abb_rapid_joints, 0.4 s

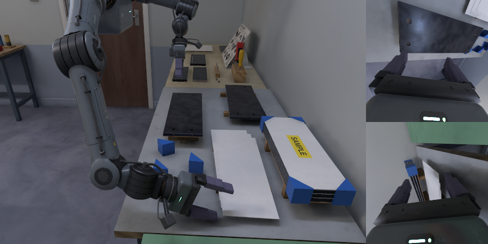R joints 31 70 -107 51 56 11 18, 456 -670 60, 94 8 -34, -34 -3 -94, 86. L joints 72 31 -88 128 -71 -18 1, 308 2 180, 0 -38 -93, 1 -93 38, 94. Torso joints 463. Base. Camera 389 -1183 554, -5 88 -46, 100 6 0
T_ROB_R: MoveAbsJ [31.1,70.0,-106.6,51.1,56.2,11.1,17.6], vmax, fine, tool0;
T_ROB_R: g_MoveTo 86.0;
T_ROB_L: MoveAbsJ [72.1,30.9,-87.8,127.9,-70.7,-18.2,0.7], vmax, fine, tool0;
T_ROB_L: g_MoveTo 94.0;
Set_torso [462.8];
Set_base [0.0,0.0,0.0];

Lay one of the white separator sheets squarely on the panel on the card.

T_ROB_R: MoveAbsJ [32.8,67.8,-105.4,48.4,53.2,12.2,17.8], vmax, fine, tool0;
Set_base [0.1,0.0,0.0];
